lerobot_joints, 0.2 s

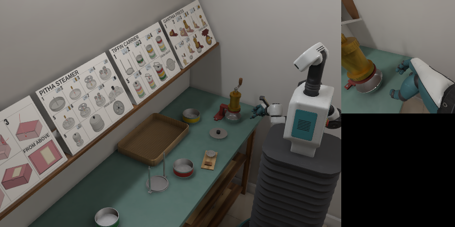R joints -35 31 125 -27 -64 133, 324 -409 69, 67 4 -74, 6 -100 0, 54, tips 15 12 124, 24 81 125, 6 81 125, -10 40 66, -22 39 60. Torso joints 369. Base. Camera -82 1616 1457, 36 -74 -57, -90 -44 0
{"j1.pos": -35.0, "j2.pos": 30.9, "j3.pos": 124.5, "j4.pos": -27.5, "j5.pos": -64.2, "j6.pos": 133.5, "grip.pos": 56, "thumb_x.pos": 14.6, "thumb_y.pos": 12.1, "thumb_z.pos": 124.1, "index_x.pos": 23.7, "index_y.pos": 81.2, "index_z.pos": 125.3, "middle_x.pos": 6.2, "middle_y.pos": 81.4, "middle_z.pos": 125.1, "ring_x.pos": -10.0, "ring_y.pos": 39.9, "ring_z.pos": 65.6, "little_x.pos": -21.6, "little_y.pos": 39.2, "little_z.pos": 59.6, "t1.pos": 369.0, "forward.pos": 0.0, "left.pos": 0.0, "turn_left.pos": 0.0}

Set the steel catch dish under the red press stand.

{"done": true}
